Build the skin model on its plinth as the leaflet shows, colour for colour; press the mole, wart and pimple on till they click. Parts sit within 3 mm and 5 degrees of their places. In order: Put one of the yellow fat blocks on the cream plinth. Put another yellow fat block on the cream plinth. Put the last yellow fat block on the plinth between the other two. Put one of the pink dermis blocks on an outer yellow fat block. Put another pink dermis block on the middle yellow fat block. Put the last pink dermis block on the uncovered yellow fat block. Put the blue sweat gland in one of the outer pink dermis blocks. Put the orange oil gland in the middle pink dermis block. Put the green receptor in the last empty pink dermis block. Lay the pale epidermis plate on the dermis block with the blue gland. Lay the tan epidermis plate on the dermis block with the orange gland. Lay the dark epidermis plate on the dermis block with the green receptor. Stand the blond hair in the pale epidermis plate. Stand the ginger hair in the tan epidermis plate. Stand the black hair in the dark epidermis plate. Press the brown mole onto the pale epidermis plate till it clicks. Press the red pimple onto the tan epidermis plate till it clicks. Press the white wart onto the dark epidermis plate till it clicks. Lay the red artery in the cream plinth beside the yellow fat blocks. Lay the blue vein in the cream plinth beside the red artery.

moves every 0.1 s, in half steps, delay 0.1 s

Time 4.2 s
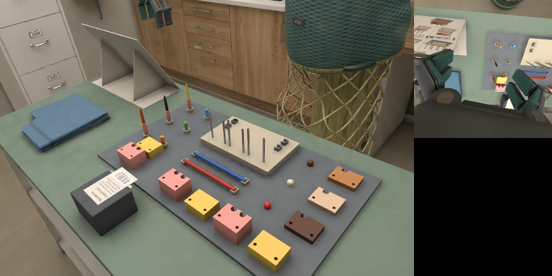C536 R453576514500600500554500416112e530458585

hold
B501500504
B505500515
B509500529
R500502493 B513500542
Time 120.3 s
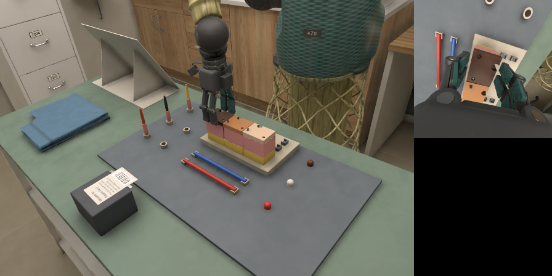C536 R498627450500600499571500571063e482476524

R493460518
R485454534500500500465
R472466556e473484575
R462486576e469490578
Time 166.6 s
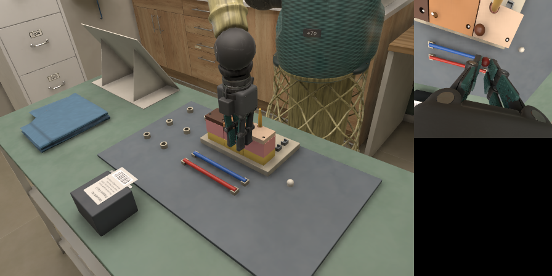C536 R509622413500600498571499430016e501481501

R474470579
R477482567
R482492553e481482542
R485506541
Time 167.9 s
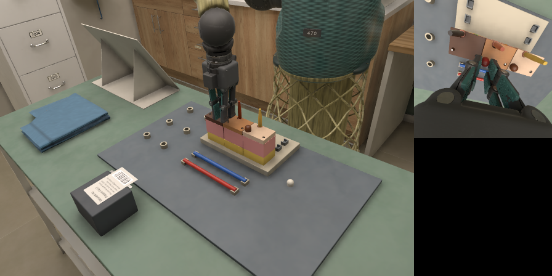C536 R501619437500600499571499430016e495472517

hold
hold
R500506500
R500512500
R500514500
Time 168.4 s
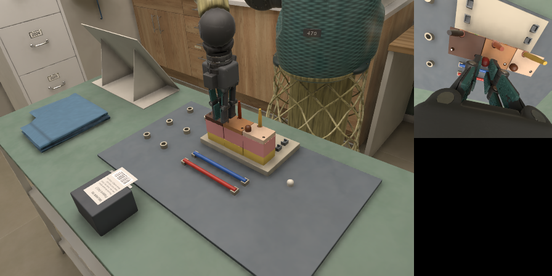C536 R501620437500600499571499430016e495472517

R500514500
R500516500
R502516499
R502514499
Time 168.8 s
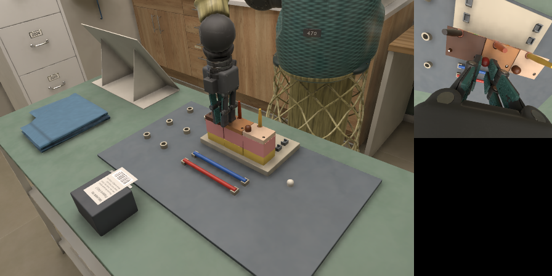C536 R501623437500600499571499430016e495474515

R500512500
R502512499
hold
R502512499498500501500
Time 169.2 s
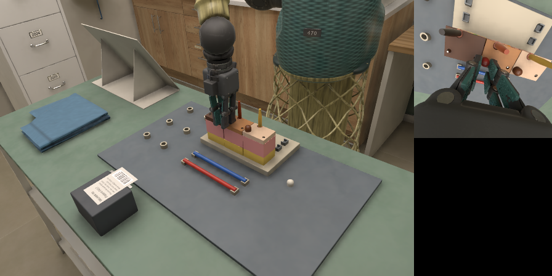C536 R501624437500600500571500430017e495474514

R502510499
hold
hold
R502504499
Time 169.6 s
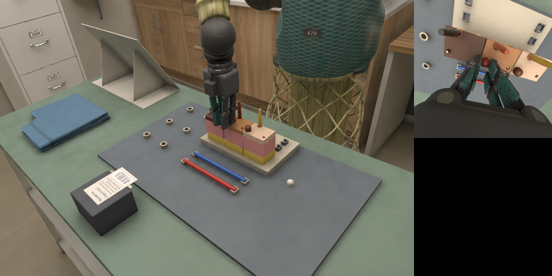C536 R501624437500600499571500430016e496474514

R502500499
R502498499
R502494499
hold
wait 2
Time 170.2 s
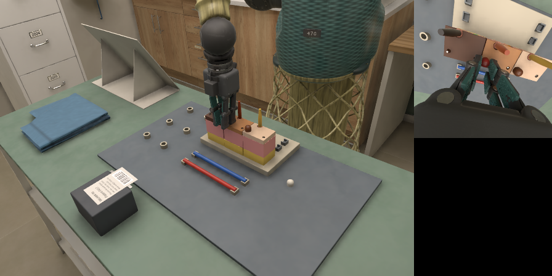C536 R501624437500600499571500430016e496474514

hold
hold
R502494499499500498510
R502494499499500498509
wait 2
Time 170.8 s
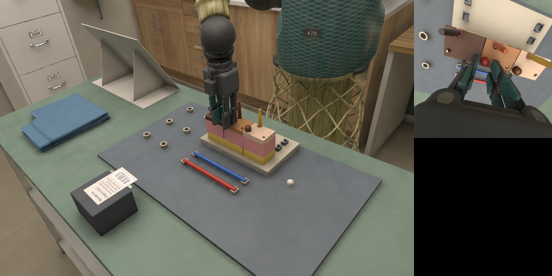C536 R501624437500600498571499430026e496474514

hold
hold
hold
R500486500
R503474498500500500506
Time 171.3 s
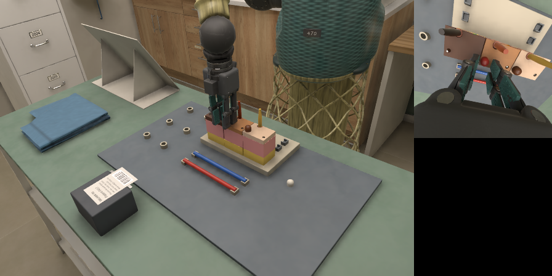C536 R501624437500600498571499430026e495474514

R513466488
R527466470e513494498
R546478448e525506474
R561494435e537516453
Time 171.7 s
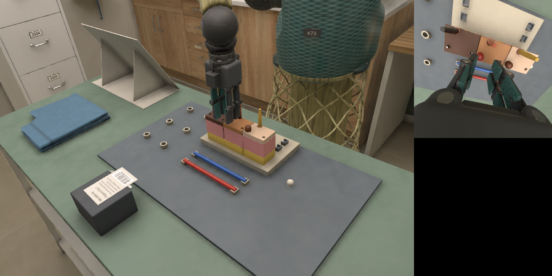C536 R504617434500600498571499430032e497472516

R569500426e543520443
R571502425500500500500e543524441
R566512428e542530439
R563528431e541536437
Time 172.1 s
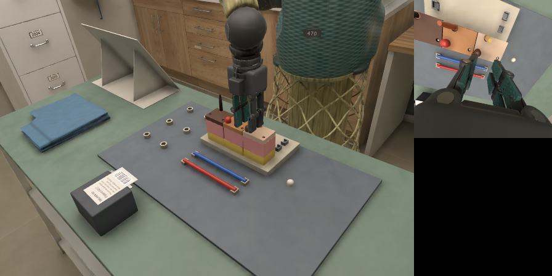C536 R518616418500600499571499430032e506476505

R559548436e540544433
R554564442e536552431
R545572454e531556434
R535572464e525554444
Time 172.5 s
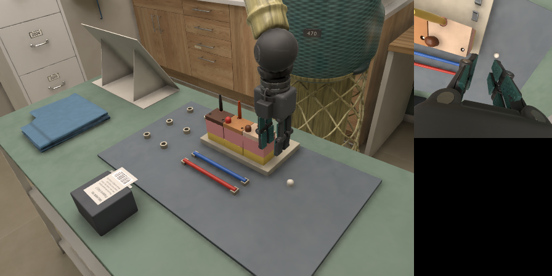C536 R532628402500600500571500430032e517488486

R525566474e519546456
R514554482e512538466
R507538492e507524480
R502522499e504514489
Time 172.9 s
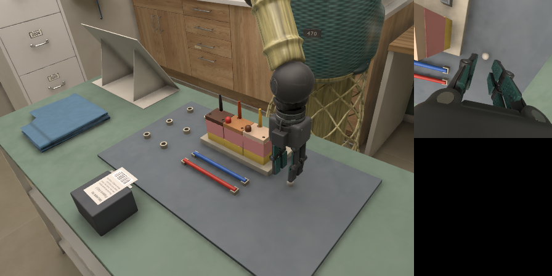C536 R537640397500600500571499430032e519496479

R497510502e499506496
R498504501e499502498
R500500500
hold
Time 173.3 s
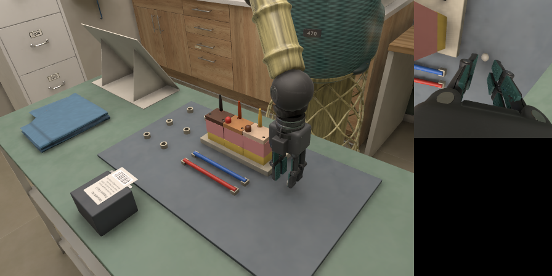C536 R537643397500600499571499430032e520498478

hold
R500506500
R500514500
R500524500501500502500
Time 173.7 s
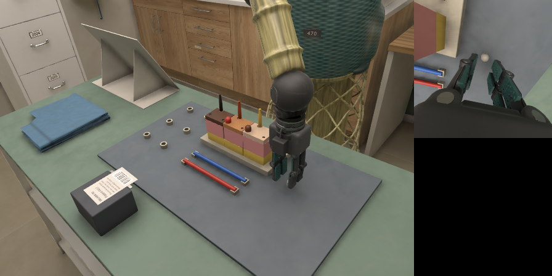C536 R537644397500600499571499430032e520498477

R500530500
R501526502
R501516502
R501508502
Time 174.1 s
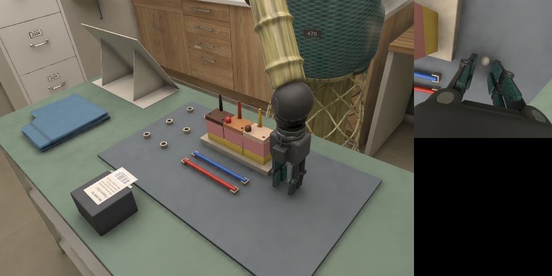C536 R537650397500600499571500430032e521501475

R500502500
hold
R500498500500500500477
hold
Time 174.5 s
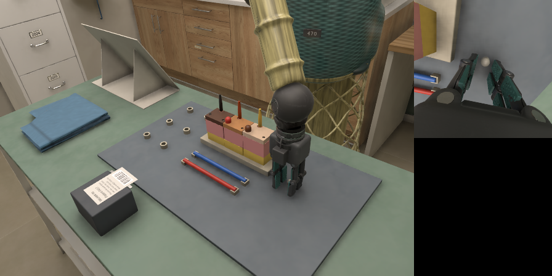C536 R537650397500600499571500430030e521502474

hold
hold
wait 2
R500488500
R498472504
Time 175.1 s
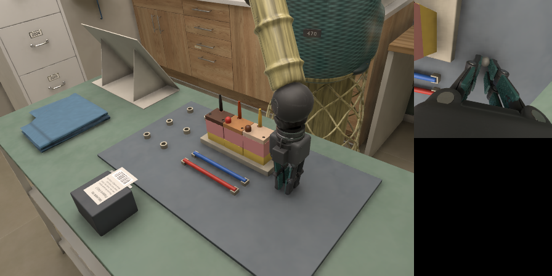C536 R537650397500600499571500430016e521502474

R490448513e484464529
R481428522e478450544
R473412528e475440556
R470410533e474438562
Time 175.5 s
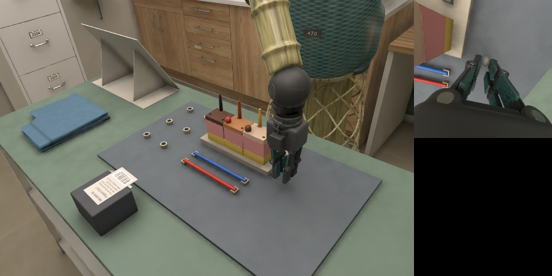C536 R534637400500600499571499430016e518491484

R463414540e469440566
R456424548e464444569
R444442559e460452570
R434462569e456460568
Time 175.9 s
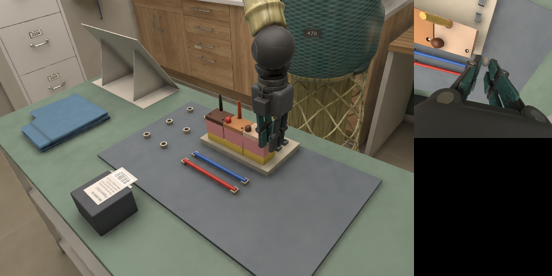C536 R527621408500600499571499430016e512481495

R431480574e453468565
R429490575e454474562
R429496575e454480559
R429496575
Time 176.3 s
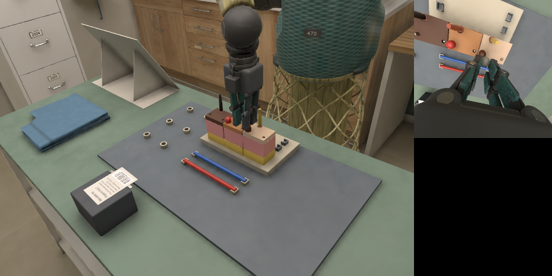C536 R512616424500600499571499430016e502474510

R432496573
R434496569500500500500
R444498559
R454500549e471494542
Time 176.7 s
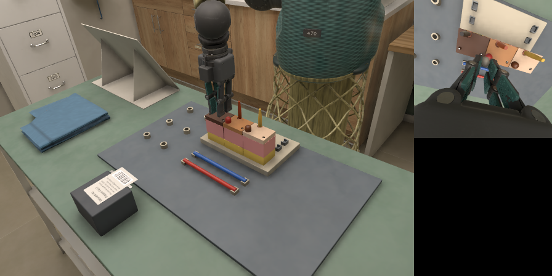C536 R495615442500600498571499430016e491469526

R466508535e476500525
R478516524
R487518512
R495516504
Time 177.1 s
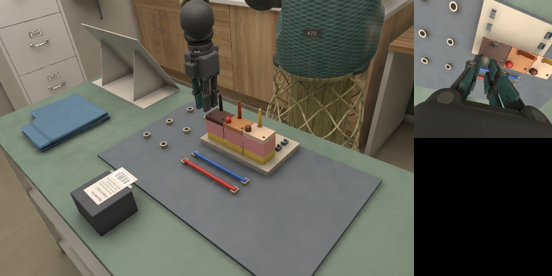C536 R489617449500600499571499430016e488469530

R500510500
hold
hold
hold
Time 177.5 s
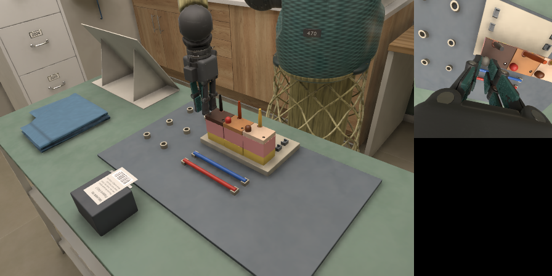C536 R488619449500600499571499430016e488470528

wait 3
R501506502
R501512502
R502516499
R502516499
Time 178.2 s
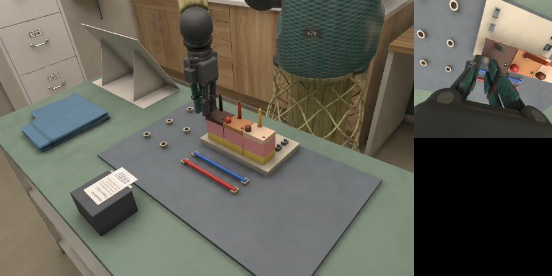C536 R488621450500600499571499430016e488471528

R500516500
R501514502
R501514502
R503514500
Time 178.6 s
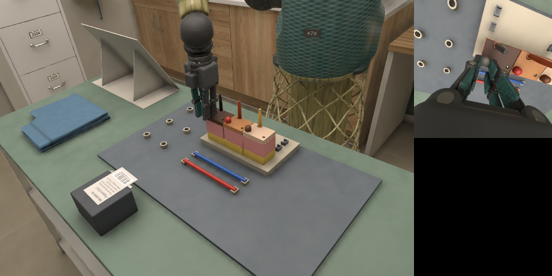C536 R488624449500600499571499430016e488472525

hold
hold
R502512499
hold
hold
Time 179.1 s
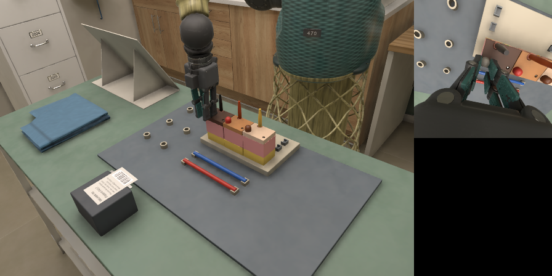C536 R488624450500600499571500430017e487472524

R502506499
R502502499
R502498499
R502496499
R502494499
hold
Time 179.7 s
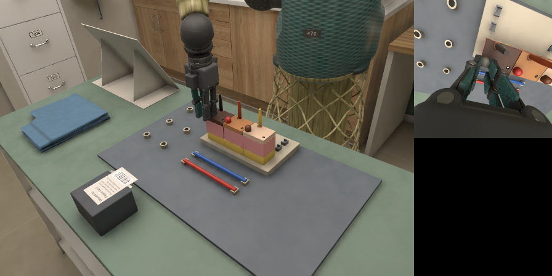C536 R488624450500600499571499430016e488472524

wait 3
R502494499500500500510
R502494499500500500509
hold
hold
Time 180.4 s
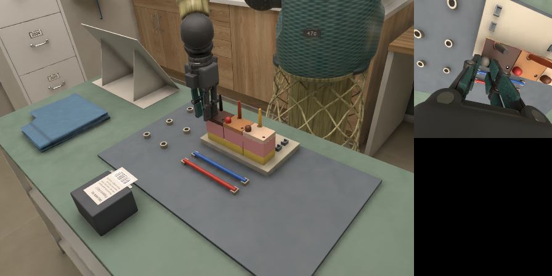C536 R488624449500600499571500430026e488472525

hold
hold
hold
R501488502
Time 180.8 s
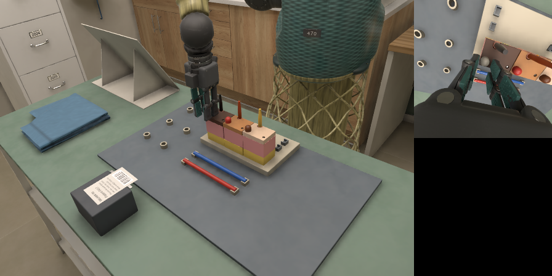C536 R488624449500600499571499430026e488472525

R500476500500498500500
R500466490498488501500e491494524
R500464477498474504500e484500519
R498480464496456505500e482510503
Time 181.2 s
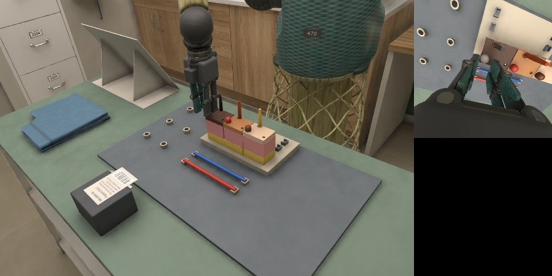C536 R488619449499600498574499433026e487471528

R499500456496444508500e479520488
R500514453496440508500e478528477
R499518451496440508500e478528471
R500526453497440510500e479532466
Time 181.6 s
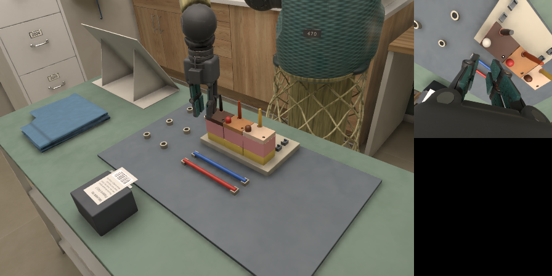C536 R488617440495600495594503466026e483474527

R500532453497440512500e484534462
R500538453497440512500e487536460
R500540453497440512500e491538457
R500542453500440513500e492538456
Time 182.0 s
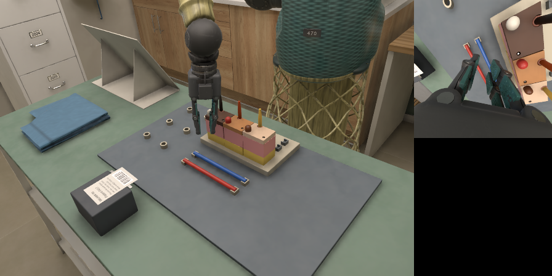C536 R487624429490599490599511511026e479482518

R500540453501440514500e495538456
R501538457501446514500e500534460
R501534462500452513500e501530464
R501534472500462510500e503526468
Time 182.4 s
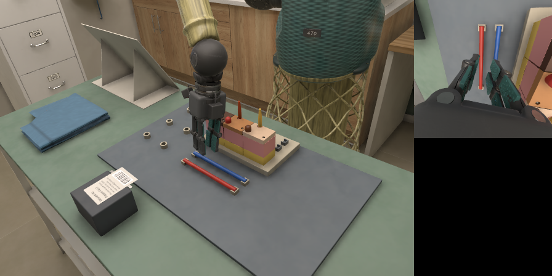C536 R487633419486598486583519552026e477491509

R500536480500474507500e506524471
R500530490499486506500e506518478
R500522497e505510486
Re504502495
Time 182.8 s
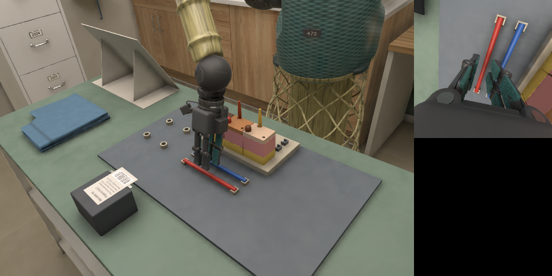C536 R487641414483597484568524569026e477496503

hold
hold
R500500500
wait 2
R502506499
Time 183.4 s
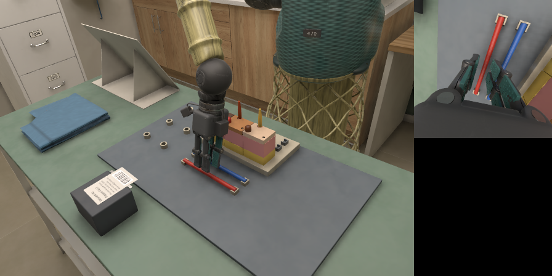C536 R487642414483597483568524569026e478497502

R502514499
R502526499
R502532499
R500528500
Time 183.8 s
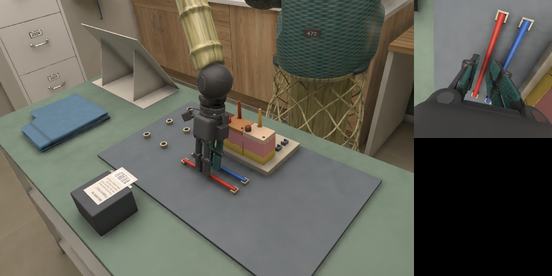C536 R487646414483597483568524569026e479498500

R500516500
R500506500
R500502500
hold
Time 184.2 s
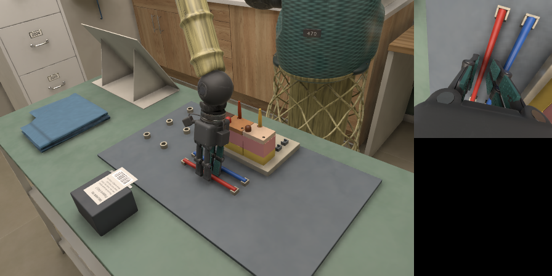C536 R487649414483597483568524569026e479500497

R500500500502500499474
hold
hold
hold
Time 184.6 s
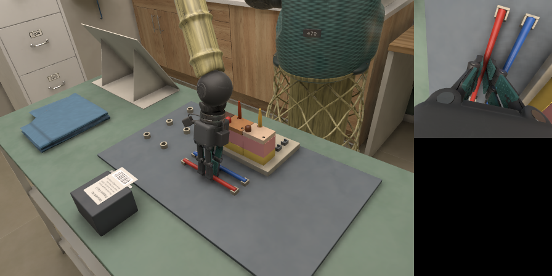C536 R487649414483597484569523569011e479501498

hold
hold
R500488500
R504472502
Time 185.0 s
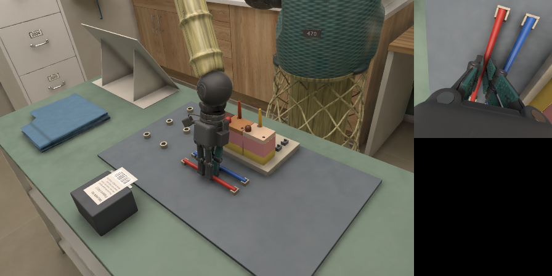C536 R487649414483597484569523569011e479500498

R511450512
R521432522e502454543
R535422534500500500500e507444552
R544420542e513438555
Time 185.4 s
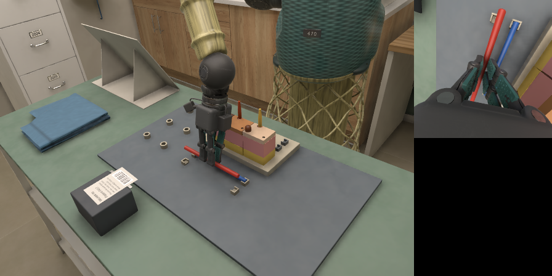C536 R490637417483597483568524569011e479494504

R547420547e516438558
R549420549e514442562
R549422549e515446564
R546424548e514452562
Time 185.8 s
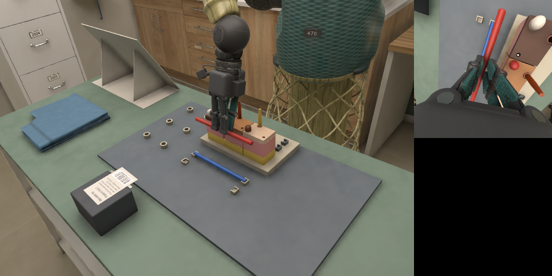C536 R501620427483597482568524569011e483480516

R544434542
R540448540
R541470542
R545488544
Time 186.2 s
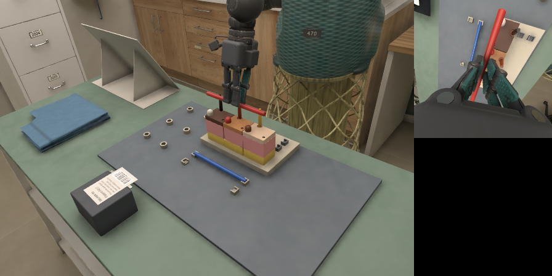C536 R510607437483597483568524569011e487470528

R545500544e524480515
R543508541e519486508
R531524532
R521542522
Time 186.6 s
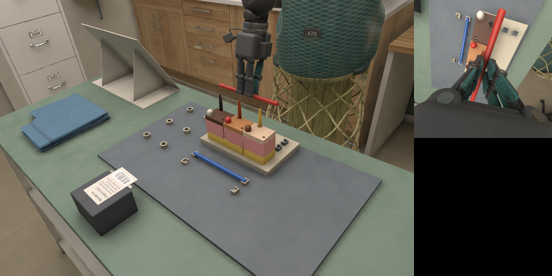C536 R519607446483597483568524569011e493465532

R512560509
R504574502
R500584500e536522428
R498586501e543526423
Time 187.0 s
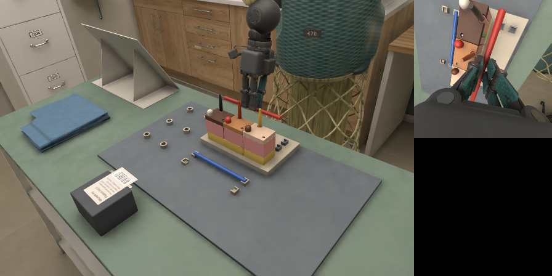C536 R521622448483597484569523569011e500467522

R500574500e547524430
R503558500e545520444
R501538502e533514463
R501522502e520510477
